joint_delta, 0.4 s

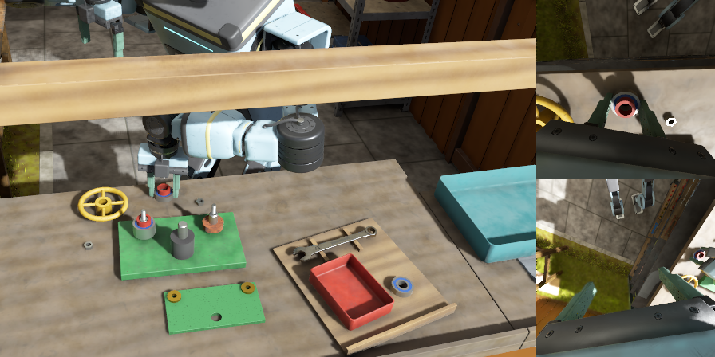R joints 125 28 -59 120 -65 115 -80, 348 -112 1123, 0 0 -100, 0 100 0, 110. L joints 117 45 -97 121 -94 83 -65, 425 178 885, 1 -1 -100, -63 77 -1, 45. Torso joints 401. Base. Camera 1189 995 1848, -64 -44 -63, -62 78 10

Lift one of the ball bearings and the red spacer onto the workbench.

L500500500500500500500519 B500500500
